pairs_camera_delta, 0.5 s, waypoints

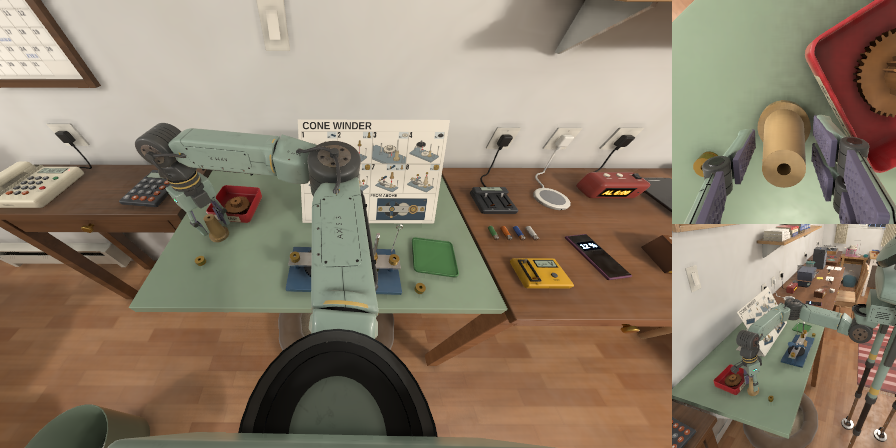R -358 -2 649, 0 66 75, 61 -60 52, 50. Base. Head 1 49. Camera 542, 0 -66 -75

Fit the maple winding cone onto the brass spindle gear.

position x=+0 y=+7 z=+9 rotation rx=+0.1 ry=-0.1 rz=+0.0 grip=-24 | head pan=-0.1 tilt=+0.0
